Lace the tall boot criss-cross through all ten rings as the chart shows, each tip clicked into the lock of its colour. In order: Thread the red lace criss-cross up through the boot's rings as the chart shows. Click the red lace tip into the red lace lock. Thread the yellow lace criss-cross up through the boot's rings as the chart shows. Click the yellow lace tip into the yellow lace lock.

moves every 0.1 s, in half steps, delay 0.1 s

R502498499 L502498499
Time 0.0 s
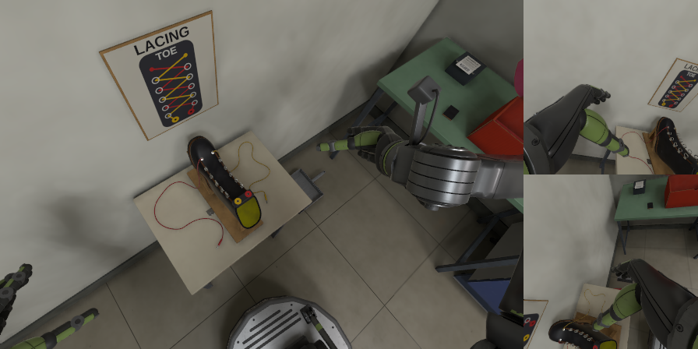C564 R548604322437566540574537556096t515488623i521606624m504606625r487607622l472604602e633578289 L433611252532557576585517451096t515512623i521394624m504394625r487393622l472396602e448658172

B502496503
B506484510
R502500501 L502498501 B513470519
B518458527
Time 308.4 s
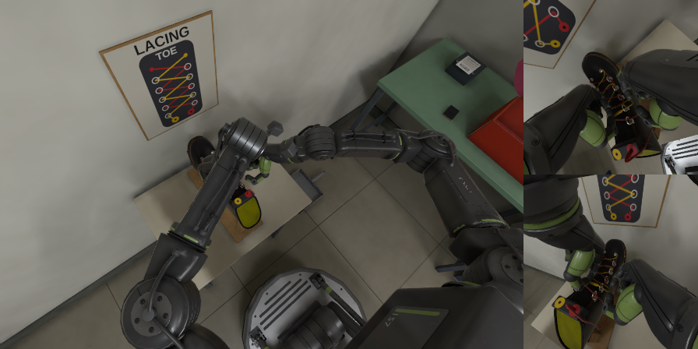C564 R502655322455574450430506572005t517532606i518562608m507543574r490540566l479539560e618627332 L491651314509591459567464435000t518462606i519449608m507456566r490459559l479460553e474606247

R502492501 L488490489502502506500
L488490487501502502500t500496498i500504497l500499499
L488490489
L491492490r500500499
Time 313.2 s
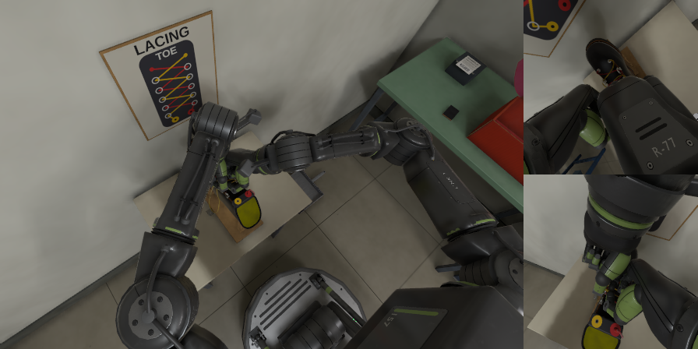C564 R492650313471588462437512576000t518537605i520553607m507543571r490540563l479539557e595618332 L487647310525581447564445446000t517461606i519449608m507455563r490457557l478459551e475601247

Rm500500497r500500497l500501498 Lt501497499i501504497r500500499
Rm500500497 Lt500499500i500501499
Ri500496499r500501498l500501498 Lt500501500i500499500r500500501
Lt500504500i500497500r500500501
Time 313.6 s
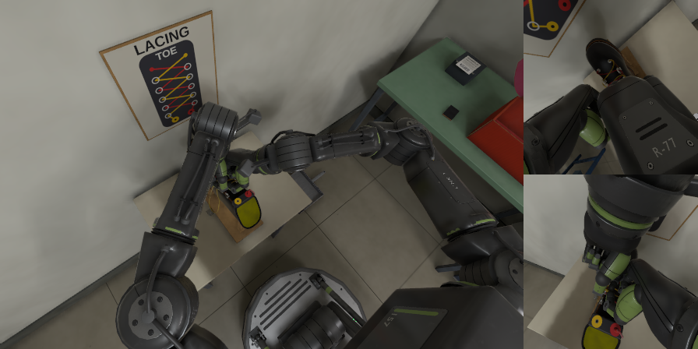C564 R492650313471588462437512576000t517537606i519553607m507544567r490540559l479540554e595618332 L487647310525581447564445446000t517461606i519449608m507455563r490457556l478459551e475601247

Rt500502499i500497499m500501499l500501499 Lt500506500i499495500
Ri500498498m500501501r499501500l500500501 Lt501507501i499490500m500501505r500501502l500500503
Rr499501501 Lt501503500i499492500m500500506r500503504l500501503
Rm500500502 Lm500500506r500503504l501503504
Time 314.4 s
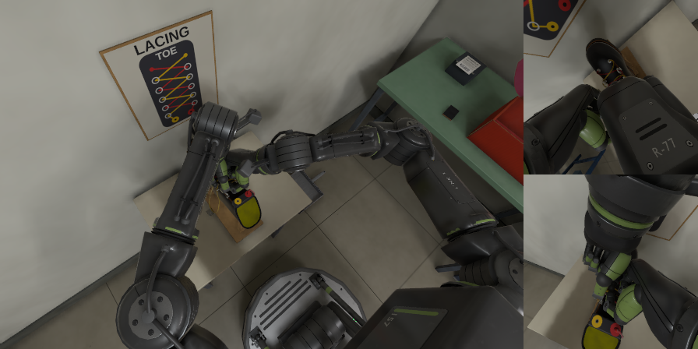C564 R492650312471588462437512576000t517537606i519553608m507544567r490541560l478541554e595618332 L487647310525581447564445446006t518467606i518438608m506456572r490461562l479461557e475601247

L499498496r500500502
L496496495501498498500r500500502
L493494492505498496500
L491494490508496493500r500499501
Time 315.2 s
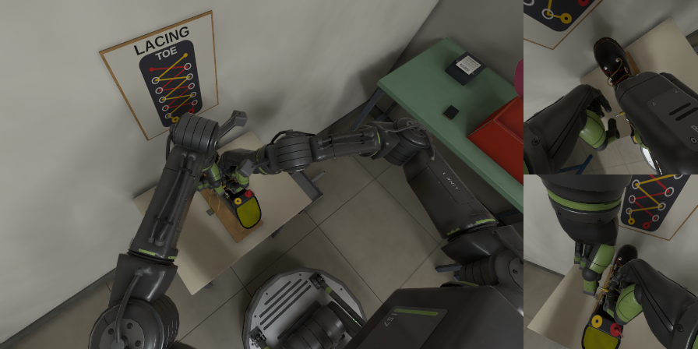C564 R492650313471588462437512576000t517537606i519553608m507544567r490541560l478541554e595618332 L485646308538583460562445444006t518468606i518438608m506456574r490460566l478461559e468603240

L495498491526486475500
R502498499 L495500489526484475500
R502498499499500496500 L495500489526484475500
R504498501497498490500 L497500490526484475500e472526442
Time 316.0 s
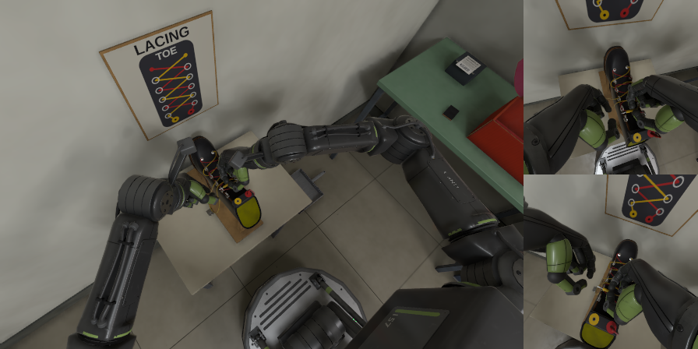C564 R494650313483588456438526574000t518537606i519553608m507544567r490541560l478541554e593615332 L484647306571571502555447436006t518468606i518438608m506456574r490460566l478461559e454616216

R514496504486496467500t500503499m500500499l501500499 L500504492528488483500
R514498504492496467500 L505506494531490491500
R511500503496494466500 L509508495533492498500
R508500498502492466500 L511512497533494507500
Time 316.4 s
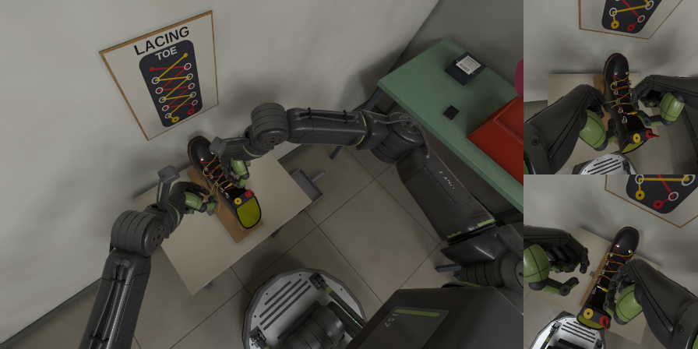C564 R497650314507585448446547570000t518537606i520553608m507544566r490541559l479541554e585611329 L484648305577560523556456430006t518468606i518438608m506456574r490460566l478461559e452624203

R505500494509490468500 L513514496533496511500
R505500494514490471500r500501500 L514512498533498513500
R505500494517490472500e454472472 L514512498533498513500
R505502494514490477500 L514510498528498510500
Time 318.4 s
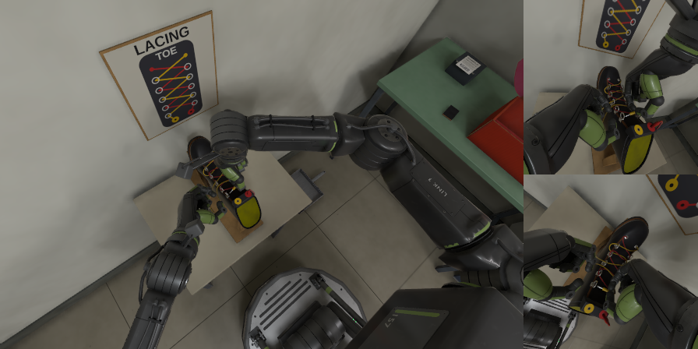C564 R500651313540583461456555571000t518537606i520553608m507544566r490542559l479541553e568602320 L488653306567556548562493422006t518468606i518438608m506456574r490460566l478461559e454635189

R503498497493520512500
R501498496495514510500
R496500493497508505500
R491502490
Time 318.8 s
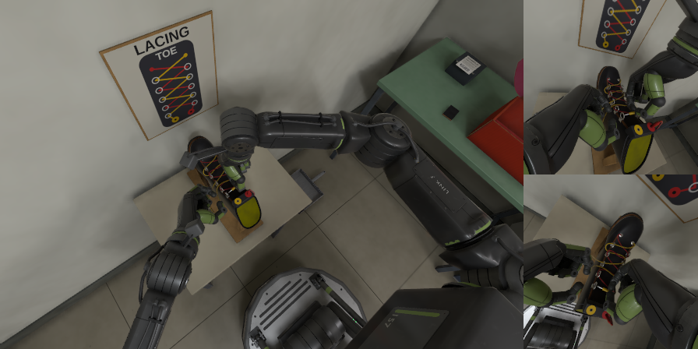C564 R499651312529584453461555574000t518537606i520553608m507544566r490542559l479541553e572604323 L488653306567556548562493422006t518468606i518438608m506456574r490460566l478461559e454635189

R488504487
R488504487
R488502489
R494500493
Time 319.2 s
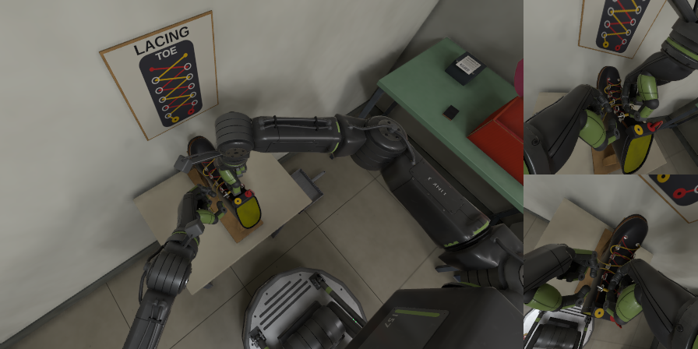C564 R496652310528584453462555575000t518537606i520553608m507544566r490542559l479541553e569605321 L488653306567556548562493422006t518468606i518438608m506456574r490460566l478461559e454635189

hold
R502498499
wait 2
R502498499 L504498501497502503500
L505496503490504509500
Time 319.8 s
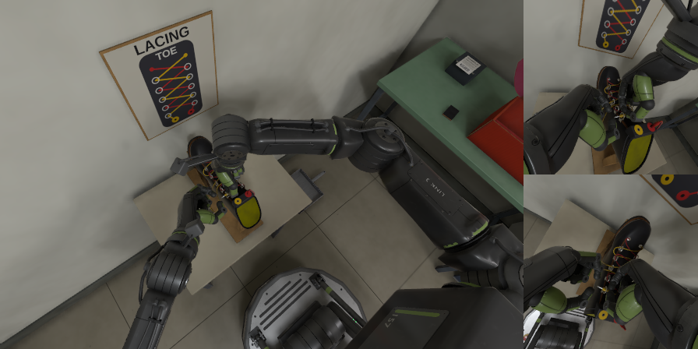C564 R495652309528584453462555575000t518537606i520553608m507544566r490542559l479541553e568605321 L488653306567556548562493422006t518468606i518438608m506456574r490460566l478461559e454635189

L507496504482506516500
L510494505475508522500
L510494505474510525500e492462550
L511496507472510525500
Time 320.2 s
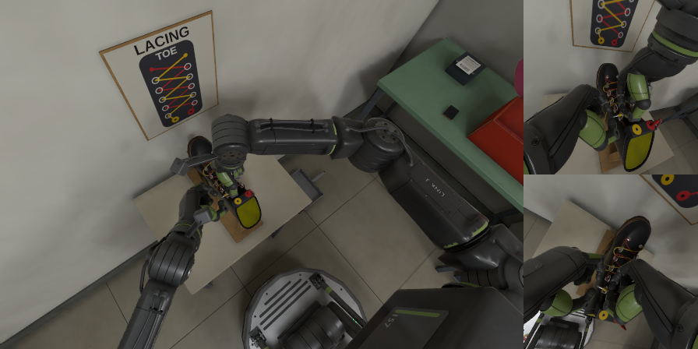C564 R495652309528584453462555575000t518537606i520553608m507544566r490542559l479541553e568605321 L489653306562568538559490420006t518468606i518438608m506456574r490460566l478461559e453631195

L511496507472510525500
L512496505474510525500
L509496503480508518500
L507496502487504512500
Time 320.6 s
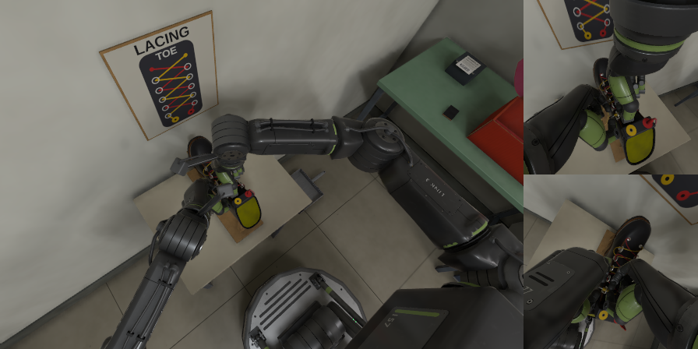C564 R495652309528584453462555575000t518537606i520553608m507544566r490542559l479541553e568605321 L490653307550584518556484419006t518468606i518438608m506456574r490460566l478461559e453624207

R502498499
hold
hold
Lt500495500i501506499
hold
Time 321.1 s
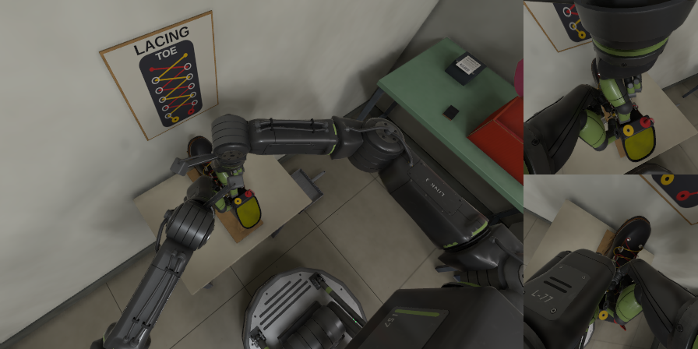C564 R495652309528584453462555575000t518537606i520553608m507544566r490542559l479541553e568605321 L491653307546588512555482419006t518468606i518438608m506456574r490460566l478461559e454622211

hold
Li500505500
hold
Lt499504500i500504500
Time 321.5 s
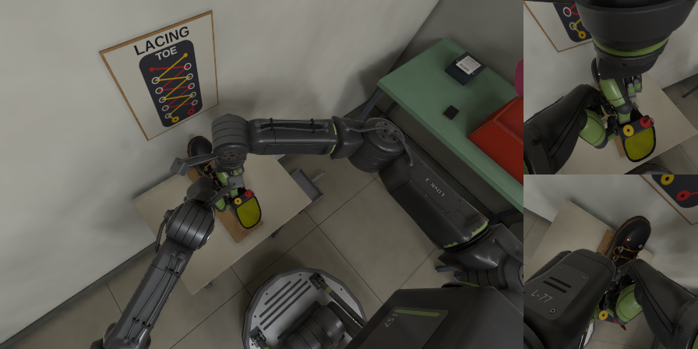C564 R495652309528584453462555575000t518537606i520553608m507544566r490542559l479541553e568605321 L491653307546588512555482419000t518463606i519444608m506456574r490460566l478461559e454622211

Lt500501499i500501499
Lt500498498i500503498m500500498r500500498l501500498
Li501503498m500500497r500500497
Rt501504498i500497499 Ll501500497
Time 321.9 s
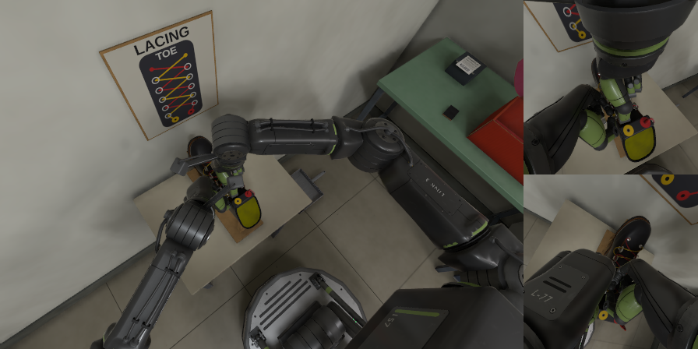C564 R495652309528584453462555575000t518537606i520553608m507544566r490542559l479541553e568605321 L491653307546588512555482419000t518464605i519446607m506456573r490460565l479461559e454622211

Lt500498500m500500497r500500497
Rt501503498i500498499 Li500503499m500500497r500500497l500500498
Rm499500501l500500501 Lm500500497l500500498
Rt500501499i500499499 Lt501498499i501504498m500500497r500500497l500499498
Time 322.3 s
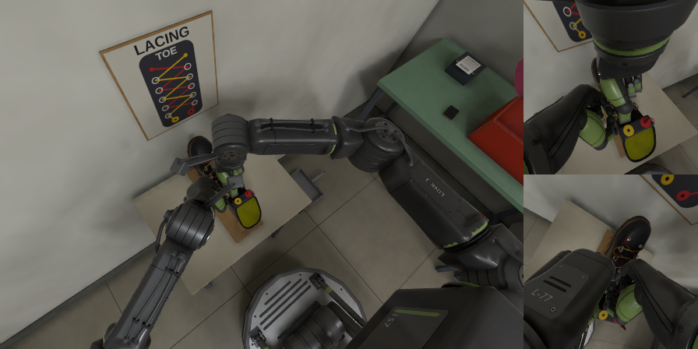C564 R495652309528584453462555575000t518537606i519553608m507544566r490542559l479541553e568605321 L491653307546588512555482419000t517462605i519447607m506456569r491460561l479461556e454622211

Rt499500500i500499500m501500500l500500499 Lt501497499i501505498m500500497l501499498
Rt500498500i500502500m501500499l500500499 Li501504498m500500497r500499498l500499498
Rt500496501i500505500 Lt500499500i500502499m500499498r499499499
Rt500493501i499509500m500500502r500499502l500500502 Lm500499500r499498500
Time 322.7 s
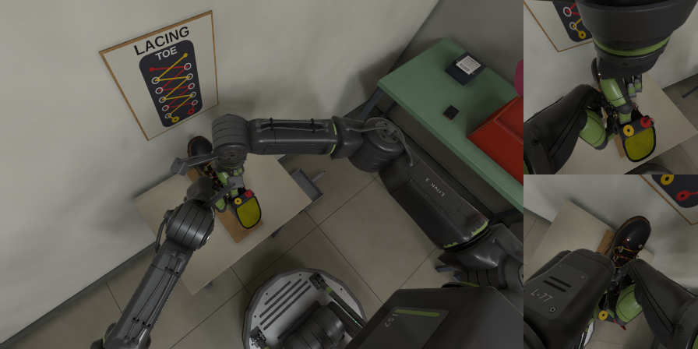C564 R495652309528584453462555575000t517536606i519553608m507544566r490542559l478541553e568605321 L491653307546588512555482419000t518462605i519448608m506456565r491460559l479460553e454622211

Rt500495501m499499505r500498503l500500503 Lm500500502l500500501
Rt500499500m499500506r500498504 Lt500498499i500502499r500500501
Rm499500505
Rm500500502r500500502l500500502
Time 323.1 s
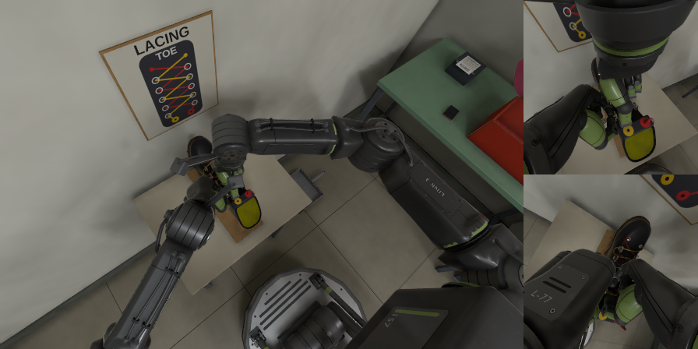C564 R495652309528584453462555575007t517530607i518562608m506543571r490540562l478541556e568605321 L491653307546588512555482419000t518462606i519449607m506456566r490458559l478460553e454622211

Rt500501500m500500502r500500502
Rr500500502
Rr500500502
Rm500500501l501498502 Lm500500502r500500501l500500501
hold
Rl501499501 L499500498
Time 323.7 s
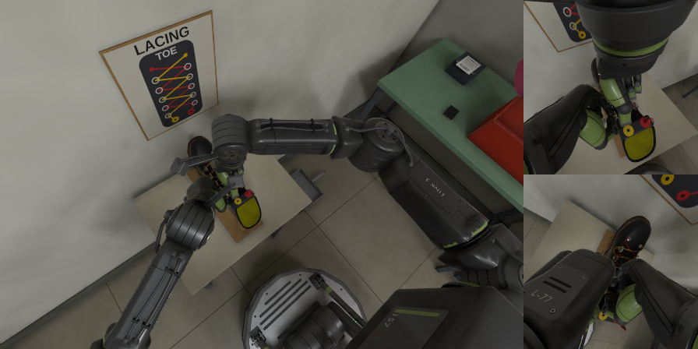C564 R495652309528584453462555575006t517532607i518562608m506543574r490540566l478540558e568605321 L491653307546588512555482419000t518462606i519449608m506456567r490459560l478460554e454622211

L496502495
L491502490
L485502486501500502500
R502496499 L479502477499498504500
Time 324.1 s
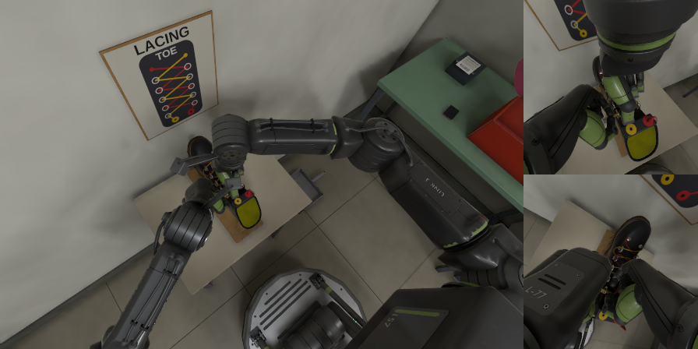C564 R495652309528584453462555575005t517532607i518562608m506543574r490540566l479539559e568605321 L489654306546588512555482419000t518462606i519449608m506456568r490459560l478460555e453622209

R501494502 L472500469497494509500
R497488505 L465494460496490516500
R495482506 L458488452494488523500
R495474506501496504500 L454482445495488525500
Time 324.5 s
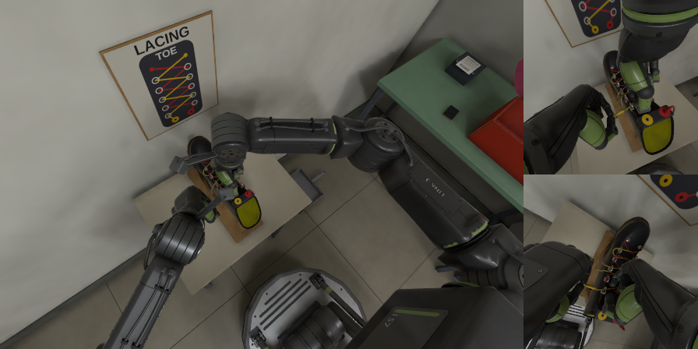C564 R495651310528584453462555575005t517532607i518562608m506543574r490540566l479539559e568605320 L483654300539591513560485421000t518462606i519449608m506456568r490459560l478460555e452621203

R499466504503492510500 L449480440496488522500e488472445
R503462503506488513500e518476511 L441480434496492516500
R506458498508484519500e526478517 L435476430497494511500
R507458489506482521500 L432474427
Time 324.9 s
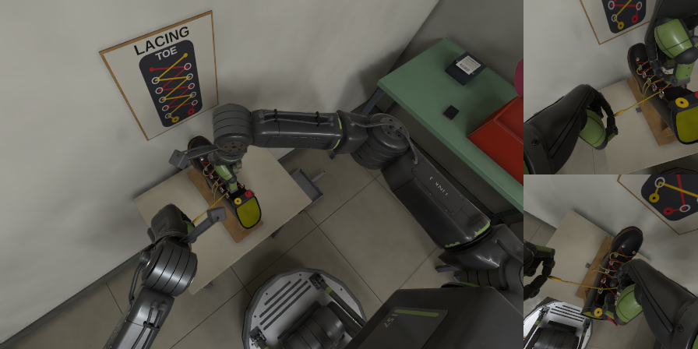C564 R494645311525586456455551574005t517532607i518562608m506543574r490540566l479539559e569601321 L470651287524596513568493427000t518462606i519449608m506456568r490459560l478460555e449615191

R507460483506482519500 L429476425
R504466478507484517500 L427476424
R502472472507486515500 L427474424498500501500
R503478474503488511500 L430476427
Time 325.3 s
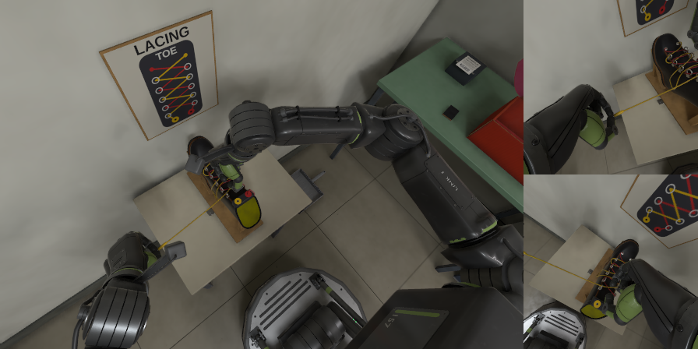C564 R494637308518591464439539569005t517532607i518562608m506543574r490540566l479539559e575599325 L454646271521597513569494428000t518462606i519449608m506456568r490459560l478460555e450611172

R502484480503492510500 L436478434
R501490489502496506500 L451482448
L466486462
L481490479
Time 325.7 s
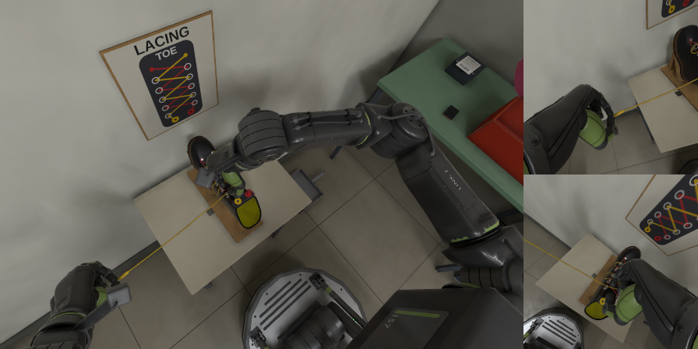C564 R494634304514594468433533566005t517532607i518562608m506543574r490540566l479539559e577598325 L440642256521597512569494428000t518462606i519449608m506456568r490459560l478460555e454608158

R504498499 L493494492
hold
hold
hold
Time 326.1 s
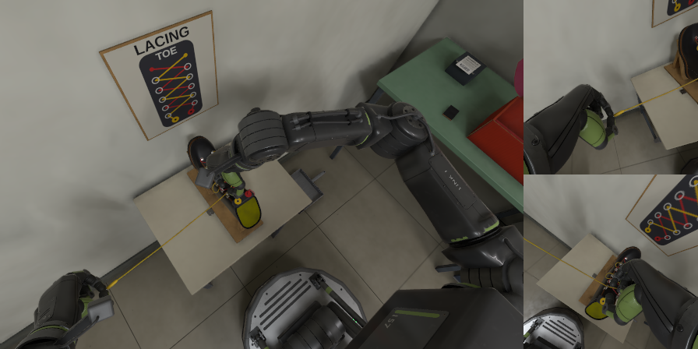C564 R494634304514593467432533566005t517532607i518562608m506543574r490540566l479539559e577598325 L438641253521597512569494428000t518462606i519449608m506456568r490459560l478460555e455608156

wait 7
L499498496
L493496492502498499500
L488494487
L484492482501496498500
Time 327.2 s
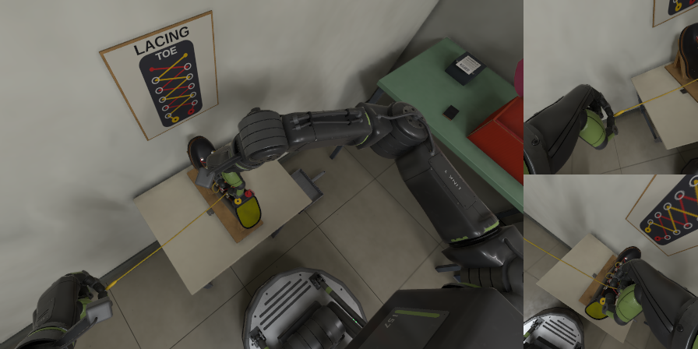C564 R494634304514593467432533566005t517532607i518562608m506543574r490540566l479539559e577598325 L437641253521597512570494428000t518462606i519449608m506456568r490459560l478460555e456607155

L483494478501496498500
L486494481503496497500
L498494494504496499500
L511492509504496501500
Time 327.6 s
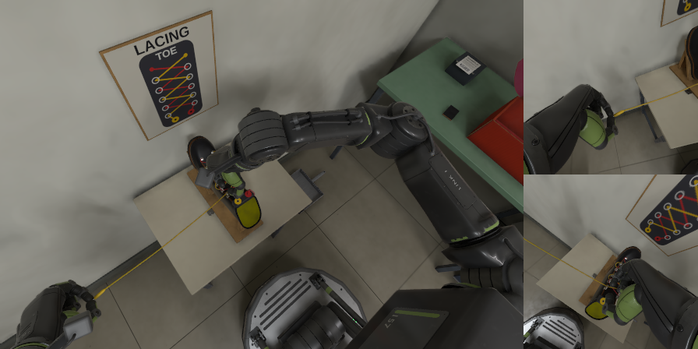C564 R494634303514593467432533566005t517532607i518562608m506543574r490540566l479539559e577598325 L433640249523596514571494430000t518462606i519449608m506456568r490459560l478460555e457607152

L533492528507496502500
L553492545511494501500
L568490559515494502500
L577488569518492503500
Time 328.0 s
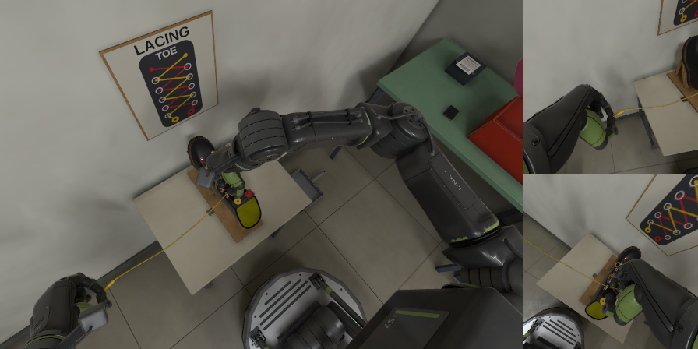C564 R494634304514593467432533566005t517532607i518562608m506543574r490540566l479539559e577598325 L439639254522595521574498433000t518462606i519449608m506456568r490459560l478460555e456607153

L583488573518492503500e479506554
L583488573517492501500e478508565
L582488571517492501500
L582490569516492504500t500497499i500501500l501500500
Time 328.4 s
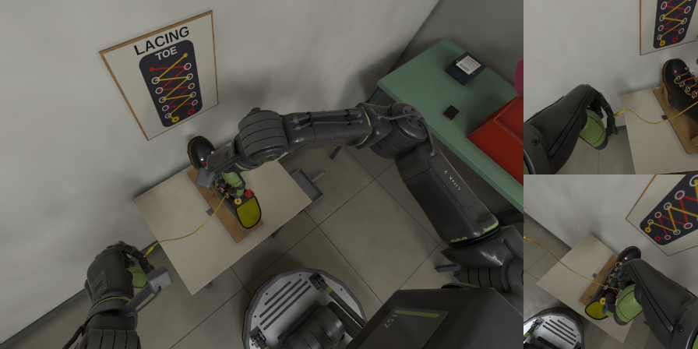C564 R494634304514593467432533566005t517532607i518562608m506543574r490540566l479539559e576598325 L455636270519592534577507437000t518462606i519449608m506456568r490459560l478460555e452609164

L576490565513494502500
L570494558511494501500
L564500552
L562502546
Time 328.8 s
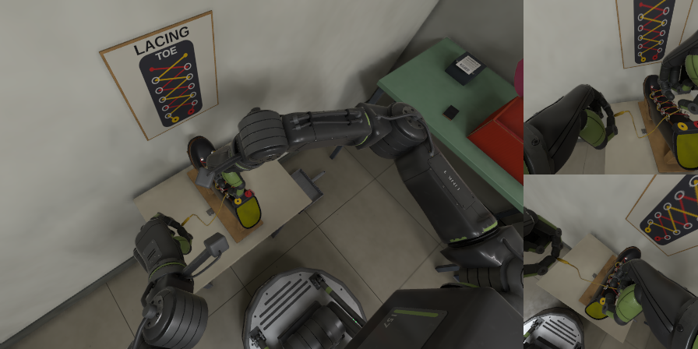C564 R494634304514593467432533566005t517532607i518562608m506543574r490540566l479539559e576598325 L471635285515589544580515442000t518461606i519448608m506456568r490459560l479460555e449613183

L556504542502500501500
L551504539
L543502531500500500500
L534500523
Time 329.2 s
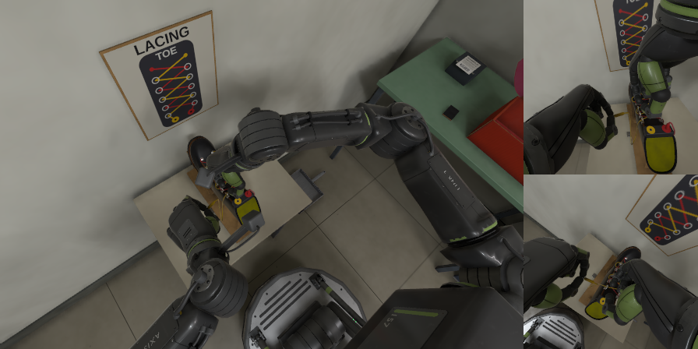C564 R494634304514593467432533566005t517532607i518562608m506543574r490540566l479539559e576598325 L483636295515588545580516443000t518461606i519448608m506456568r490459560l479460555e450617200

L521500513
L510500505
hold
hold
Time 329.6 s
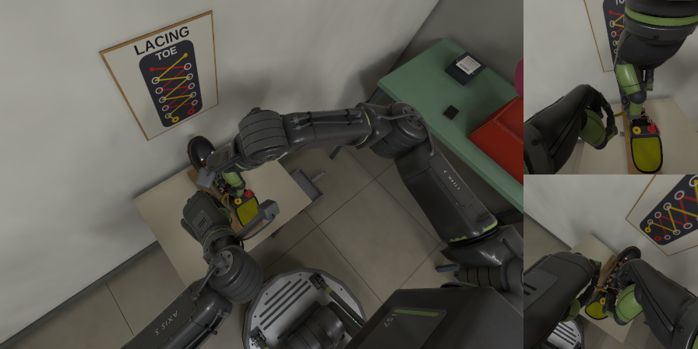C564 R494634304514593467432533566005t517532607i518562608m506543574r490540566l479539559e576598325 L488636298515588545581516443000t518461606i519448608m506456568r490459560l479460555e452617207

hold
hold
hold
hold
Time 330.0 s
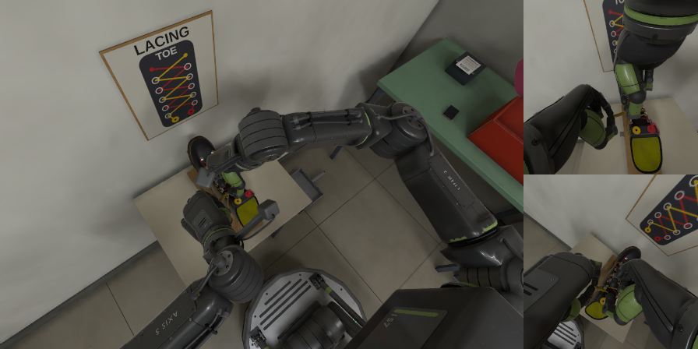C564 R494634304514593467432533566005t517532607i518562608m506543574r490540566l479539559e576598325 L488636298515588545580516443000t518461606i519448608m506456568r490459560l479460555e452617207

hold
hold
hold
hold
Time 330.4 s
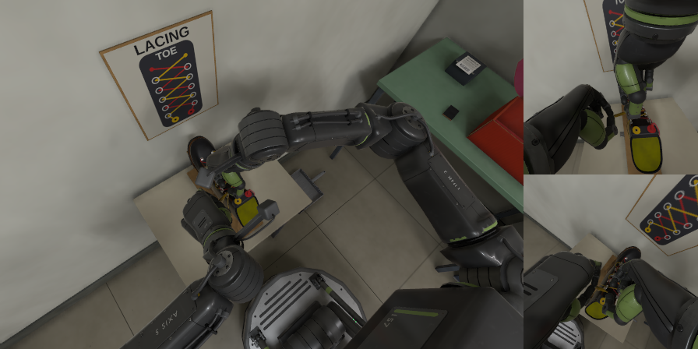C564 R494634304514593467432533566005t517532607i518562608m506543574r490540566l479539559e576598325 L488636298515588545580516443000t518461606i519448608m506456568r490459560l479460555e452617206

R501500498500498500500
R500504494
R497510490500496500500
R497514489500494500500
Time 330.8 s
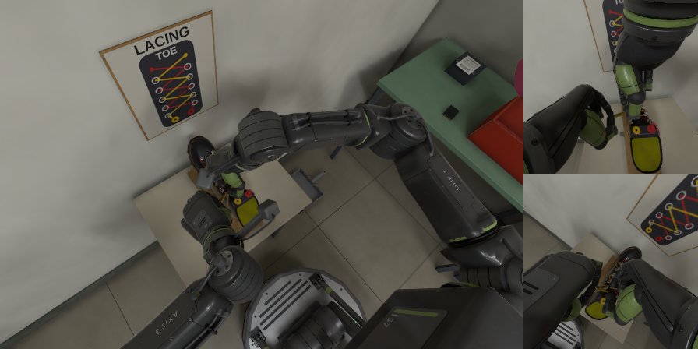C564 R494634303514593467432533565005t517532607i518562608m506543574r490540566l479539559e576599325 L488636298515588545580516443000t518461606i519448608m506456568r490459560l479460555e452617206

R497514490500494500500
R500510492
R500504494500498500500
hold
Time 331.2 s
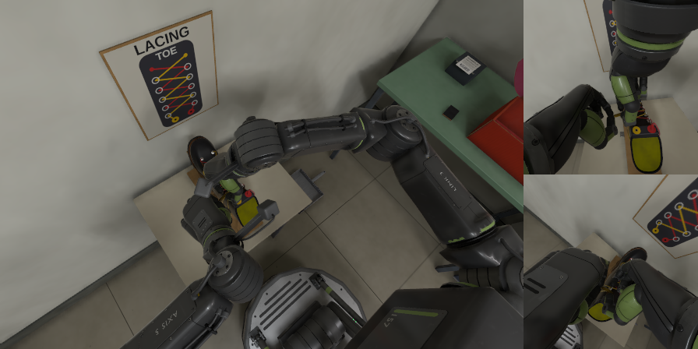C564 R493637301516593468430533563005t517532607i518562608m506543574r490540566l479539559e575600325 L488637298515588545580516443000t518461606i519448608m506456568r490459560l479460555e452617206

hold
hold
Rt500505500i500494500
Li500503499
Ri501494500
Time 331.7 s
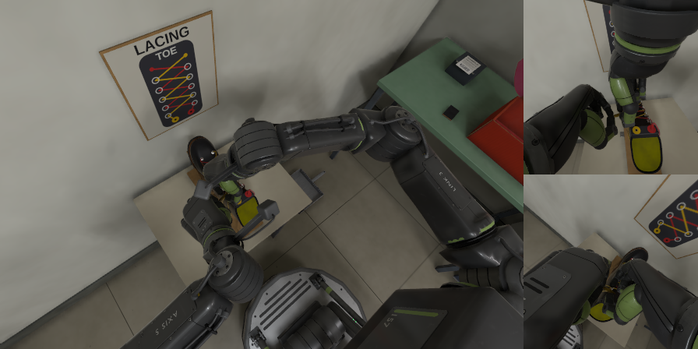C564 R493638301516593468429533562002t517534607i518559609m506543574r490540566l479539559e575600325 L488636298515588545580516443000t518461606i519448608m506456568r490459560l479460555e452617206

Ri501494499
Ri501494499
Rt500497499i500499499
Rt500500498i500498498m500500499r500500499
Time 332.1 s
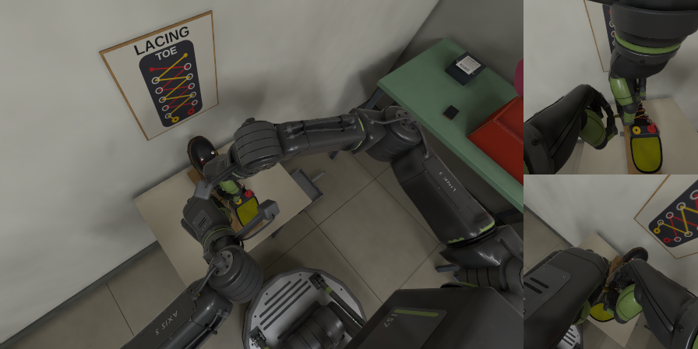C564 R493638301516593468429533562000t517537607i519553608m506543574r490540566l479539559e575600325 L488636298515588545580516443000t517461606i519448609m506456568r490459560l479460555e452617206

Rt501502498i501497498m500500497r500500497l500500497
Rt501504499i501496499
Rm500500497r500500497
Ri500496498m500500497r500500497l501501498
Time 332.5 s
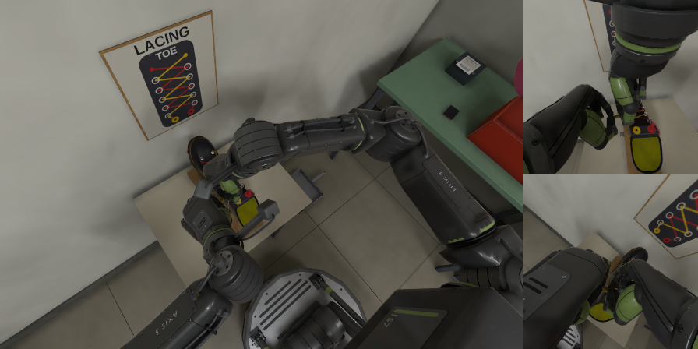C564 R493638301516593468429533562000t518536606i520552608m506543572r490540563l479539557e575600325 L488636298515588545580516443000t517461606i519448609m506456568r490459560l479460555e452617206

Rt500504498m500500497r500500497l501501498
Rm500500497r500500497l500501498
Rm500500497l500500498 Lt500499499i500501499
Lt501500500i500501500
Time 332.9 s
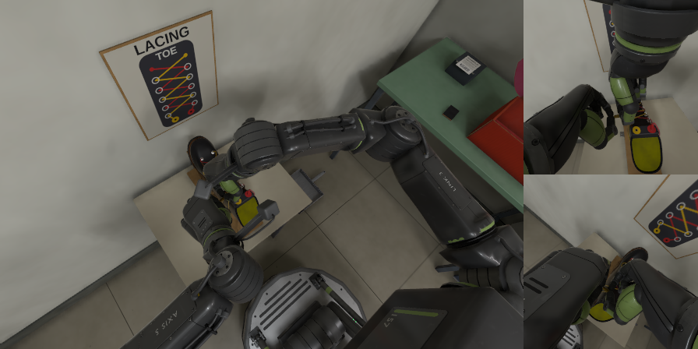C564 R493638301516593468429533562000t518536606i519552608m507544568r490540560l479540554e575600325 L488636298515588545580516443000t517461606i519448609m506456568r490459560l479460555e452617206

Rm500500497r500501498l500501498 Lt500502500i500498500
Lt500505501i499495500
Lt500508501i499490499m500500502r500500502l500500501
Rm500501499r499502499 Lt500504500l500501502
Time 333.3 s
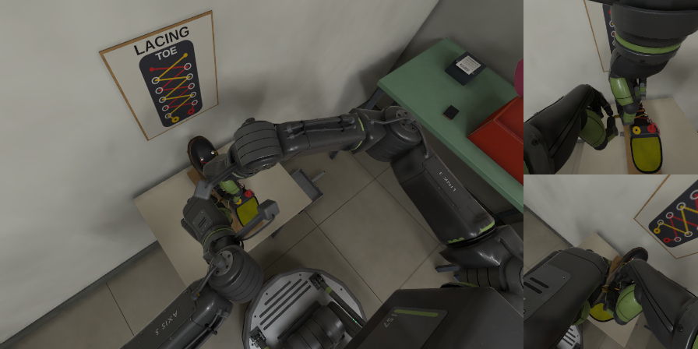C564 R493638301516593468429533562000t517536606i519552608m507544565r490541558l478541552e575600325 L488636298515588545580516443000t517464606i519445609m506456568r490459560l479460555e452617206

Lt500502500m500500502r500500503l500502503
Lm500500502
Lm500500502r500500502l500500502
Lm500500502r500500502
Lm500500502l501500501
L501498498i500501500m500500502l501500501
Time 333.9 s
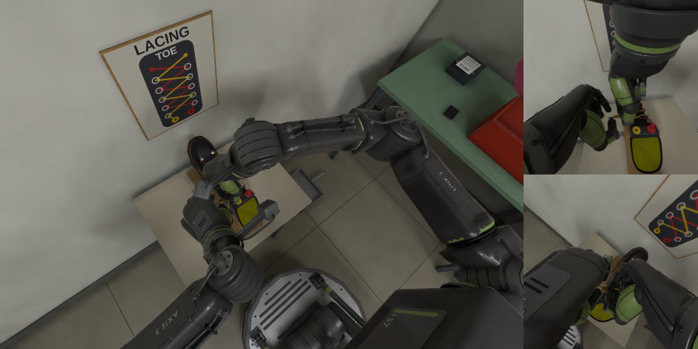C564 R493638301516593468429533562000t517536606i519552608m507544564r490542557l478541552e575600325 L488636298515588545580516443006t517468606i518438608m506456572r490459565l478461558e452617206

L498498494m500500502r500501501
L493498490
L487500485501504498500e495492468
L481502485502508493500
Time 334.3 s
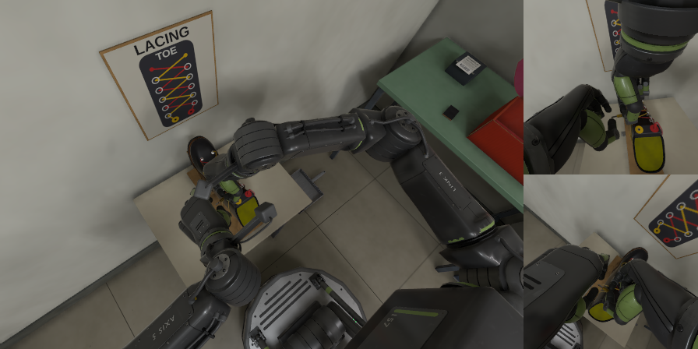C564 R493638301516593468429533562000t517536606i519552608m507544564r490542557l478541552e575600325 L487637297515588545580516442005t517468606i518438608m506457574r490460566l479461559e451617205

L477504486503514489500
L474506491504520484500
L474506495504524480500
L473506500506528477500
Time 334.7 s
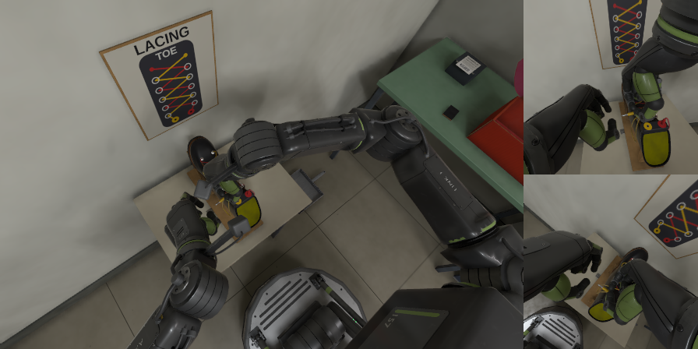C564 R493638301516593468429533562000t517536606i519552608m507544564r490542557l478541552e575600325 L482638294529585544574509433005t517468606i518438608m506457574r490460566l479461559e450617193

R502498501504496499500 L474508504506530477500
R502496501510490497500 L474506504508530477500
R504496499516484497500 L476508503508528477500
R504494499520478496500 L476508503508528477500
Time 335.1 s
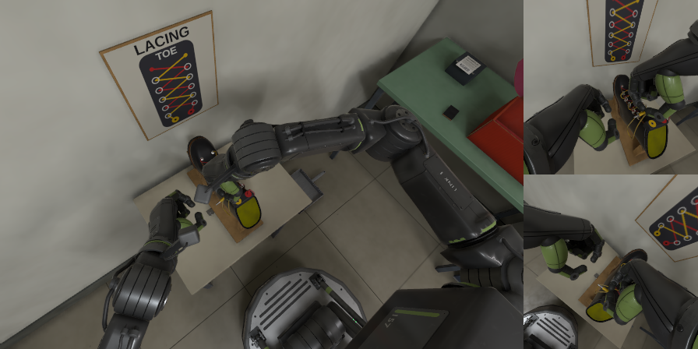C564 R493638301519595473427532560000t517536606i519552608m507544564r490542557l478541552e574599324 L476640295552576538558501419005t517468606i518438608m506457574r490460566l479461559e450618183

R504494499524476495500 L482510510505528475500
R502494499525474494500 L493512517503526474500
R504494499525472494500 L506518525500522471500
R504496499526472496500e494480493 L515522535497520470500
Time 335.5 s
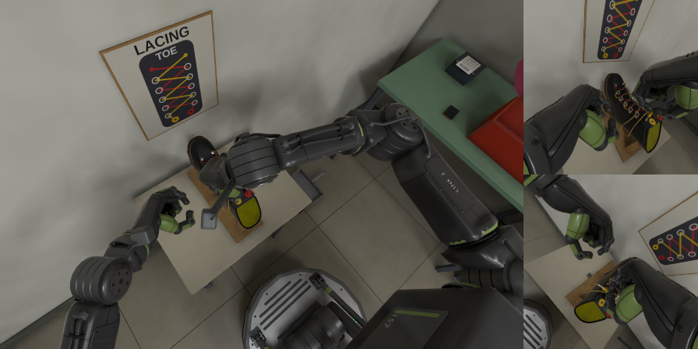C564 R493637302525597494417525551000t517536606i519552608m507544564r490542557l478541552e572596323 L473642297572563528541494409005t517468606i518438608m506457574r490460566l479461559e450622185

R506496498526474496500 L521522535496516474500
R504494499525474494500 L522518531496512478500
R506496498525472494500 L516512520495508485500
R506496498527472494500 L510504512498504492500
